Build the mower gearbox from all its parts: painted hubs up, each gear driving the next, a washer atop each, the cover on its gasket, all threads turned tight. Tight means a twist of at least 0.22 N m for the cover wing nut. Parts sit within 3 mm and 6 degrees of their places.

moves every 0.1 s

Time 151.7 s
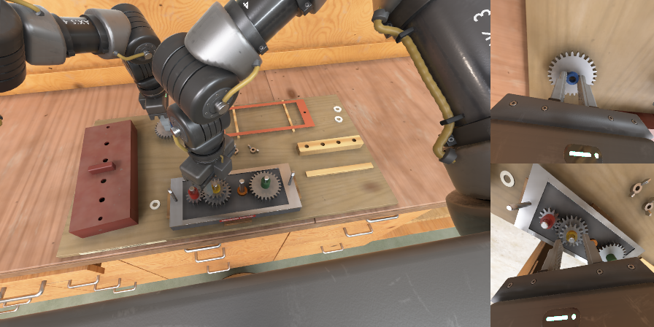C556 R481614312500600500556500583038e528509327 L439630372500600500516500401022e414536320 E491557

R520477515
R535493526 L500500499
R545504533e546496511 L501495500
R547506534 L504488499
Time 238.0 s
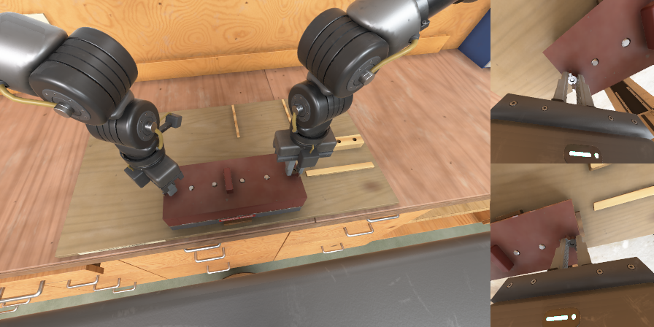C556 R528614320500600501600500502016e576510333 L455614308501600500570500429016e400520311 E491557

R500502498499561500500e500495498 L499502498500560500500
R500502498499561500500 L499502498500561500500
R500502498500560500500 L498502498500560500500e500497498
R500502498500559500500 L498502499500560501500
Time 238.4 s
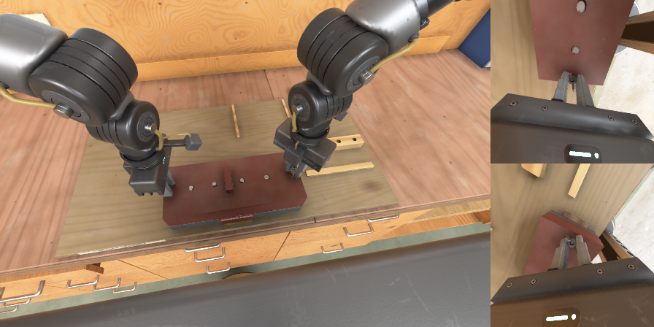C556 R528614319500600501568500427016e575509333 L456614308501600500494500400016e399520312 E491557

R499502498500560501500e500495498 L498502499500560501500
R499502498500561501500 L498502499500560501500
R499502498500561500500 L499502500500561500500
R499502499499560500500e499495498 L499502500500561500500
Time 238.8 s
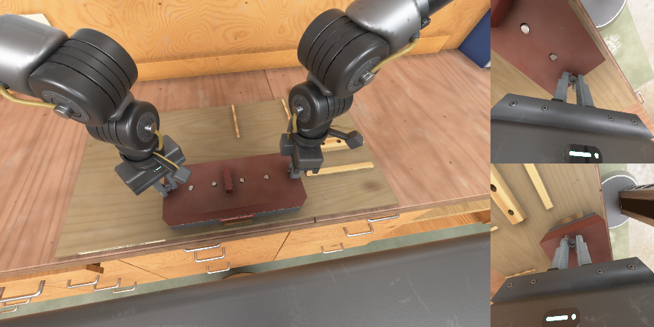C556 R528614319500600501491501400016e575508333 L455614308501600500422501438016e399521312 E491557

R499502499499560501500 L499502500500560500500
R499502499500556501500 L499502500500556500500e501495498
R499502499500537500500 L499502500500537500500
R499502499500516500500 L500502500500516500500
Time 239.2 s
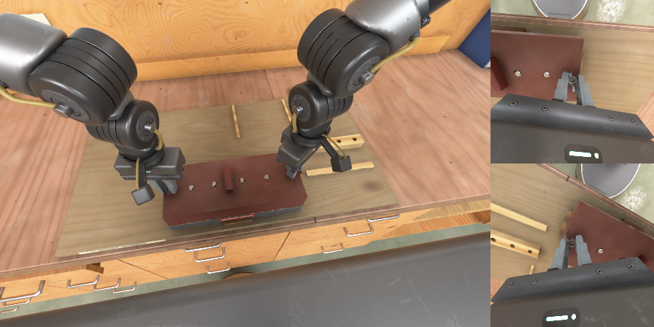C556 R528614319500600501428501431016e574507332 L455614308501600500400501505016e399520312 E491557

hold
hold
hold
R500501500500500500500
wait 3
R500501500500500500538 L500501500500500500538
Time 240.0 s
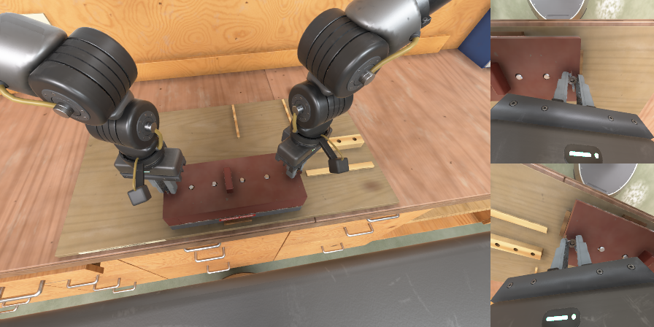C556 R528614319500600501425501434016e575507332 L455614308501600500400501508016e400520312 E491557

hold
hold
hold
hold
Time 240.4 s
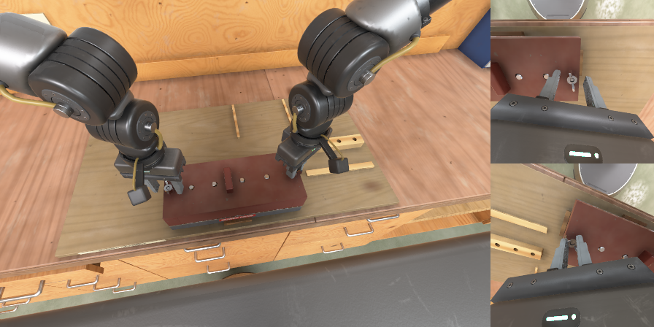C556 R528614319500600501425501434024e575507332 L455614308501600500400501508053e400520312 E491557

hold
hold
hold
R500501500500491500500 L500502500500491500500
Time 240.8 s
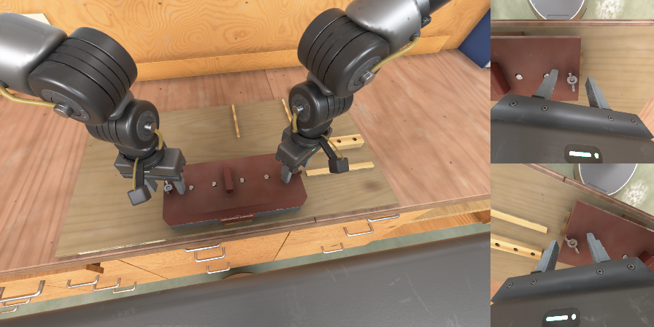C556 R528614319500600501425501434054e575507332 L455614308501600500400501508054e400520312 E491557

R499501499500470500500 L500502500500471500500
R499502499499451500500 L500501500500452500500
R500502500500442500500e502500500 L500501500500443500500e501495498
R500501500500441500500 L500501500500442500500
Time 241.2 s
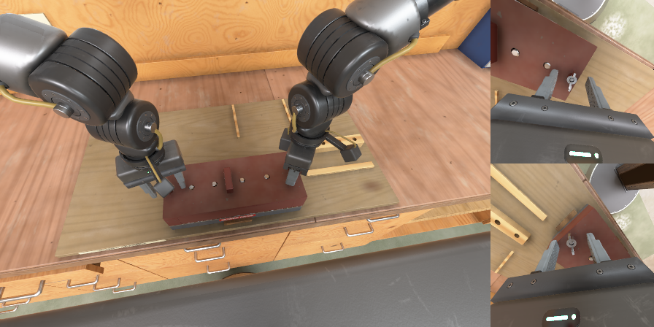C556 R528614319500600500472500404054e575509333 L455614308501600500411501454054e400520312 E491557

R500501500500441500500 L500501500500441500500
R500501500500441500500e502500499 L500501499500441500500
R500501500500441500500 L500501500500441500500
R500501500500442500500 L500501500500442500500
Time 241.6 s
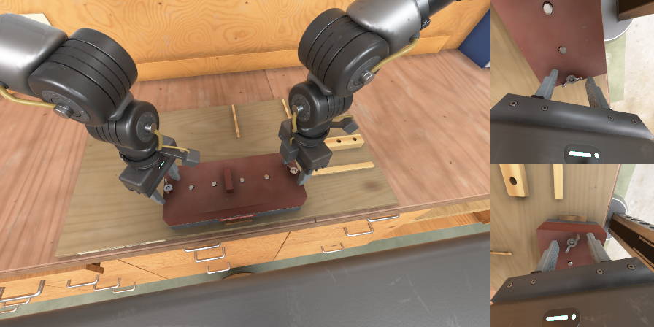C556 R528614319500600500552500415054e576509333 L455614308501600500473500404054e400520312 E491557

R500501500500442500500e501500500 L500501500500442500500e501495498
R501501500500441500500 L500501500500442500500
R500501499501441500500 L500501500500442500500
R500502499500441500500e500499499 L500501499500442500500
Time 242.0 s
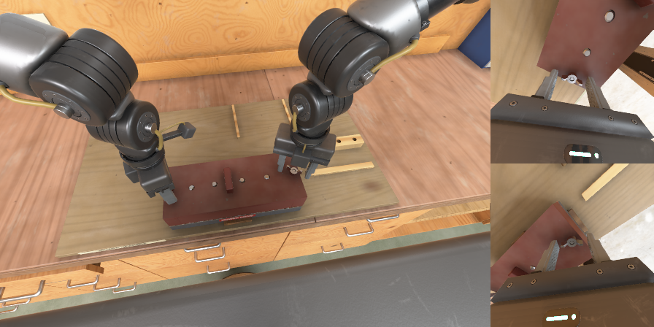C556 R528614319500600500598500480054e577511334 L455614308500600500551500414054e400520312 E491557

R500501500500442500500 L500501500500442500500
R500501501500441500500 L500501500500442500500e501494498
R500501500500441500500 L500501500500442500500
R500501500501442500500 L500501500500442500500
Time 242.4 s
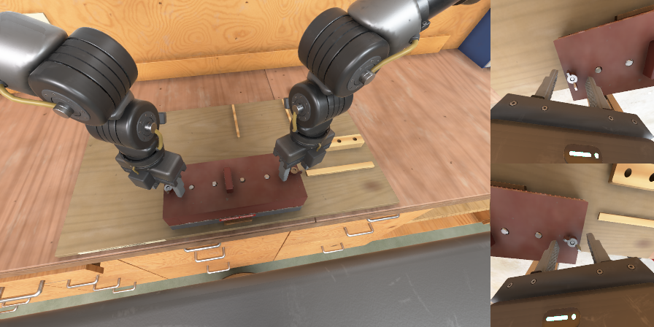C556 R528614319500600500582500558054e577511334 L455614308500600500597500478054e400519311 E491557

R500501499500441500500e501499500 L500501500500441500500
R500501499500441500500 L500501500500441500500
R500501500500441500500 L500501500500442500500e501495499
R500501500500450500500 L500502500500451500500
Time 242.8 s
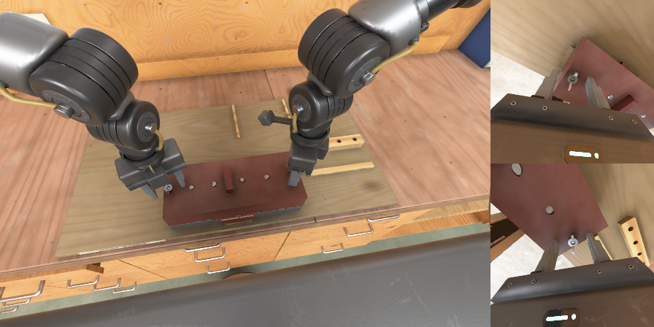C556 R528614319500600500514500599054e578513334 L455614308500600500583500556054e400519312 E491557

R500501500500470500500 L500501500500471500500
L500501499500489500500
hold
R500501500500501500460 L500501500500500500460
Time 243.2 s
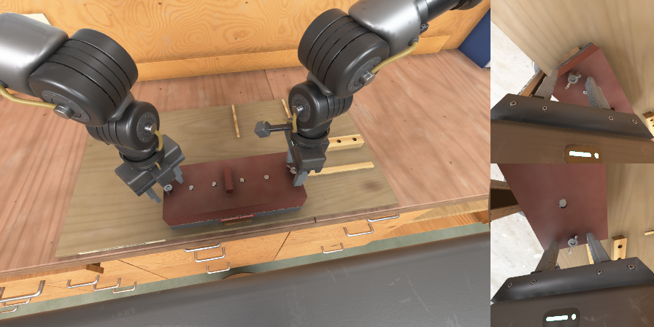C556 R528614319500600500487500599054e578513334 L455614308500600500566500576054e400519311 E491557

R500501500500500500460 L500501500500501500460
R500501500500500500460 L500501500500501500460
R500501500500500500460 L500501500500500500463
R500501500500500500463
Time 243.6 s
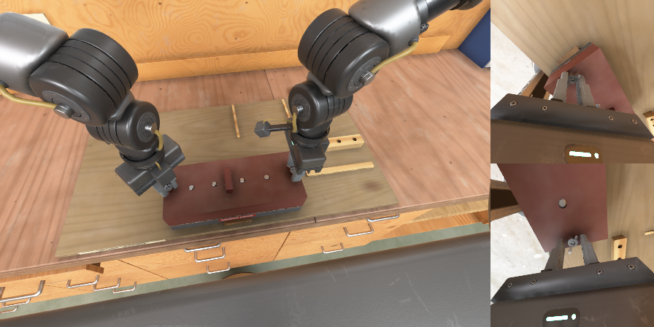C556 R528614319500600500487500599023e578513334 L455614308500600500566499575017e400519311 E491557

hold
hold
hold
R500501499500509500500 L499501499500509500500
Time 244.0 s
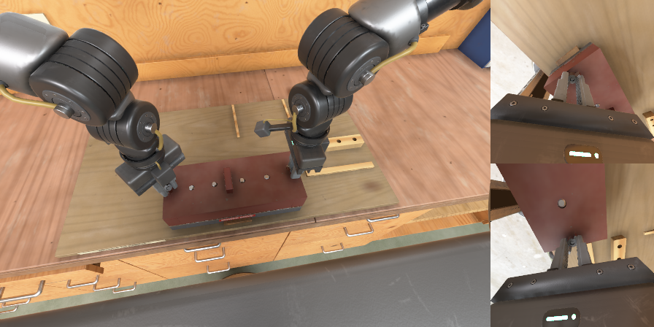C556 R528614319500600500488500599017e578513334 L455614308500600500567499575016e400519311 E491557

R500501499500530500500e498494497 L499501499500529500500
R500501499500548500500 L500501499500548500500
R500501499500557500500 L500501499500557500500e501497499
R500501499500558500500 L500501499500558500500
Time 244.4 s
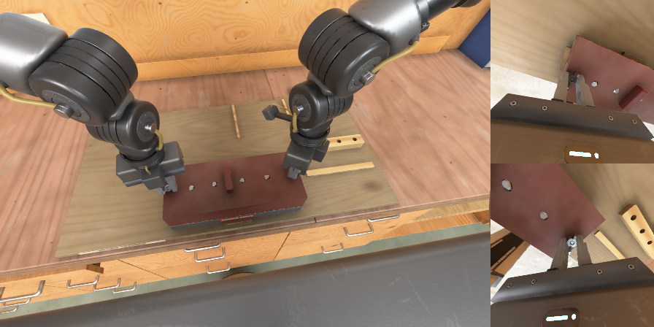C556 R528614319500600500551500586016e577512334 L455614308501600500598499519016e400520311 E491557

R500501499500559500500e499495498 L500501499500558500500
R500501499500559500500 L500501499500559500500
R500501499500559500500e498494497 L500501499500559500500e500497499
R500501499500559500500 L500501499500559500500
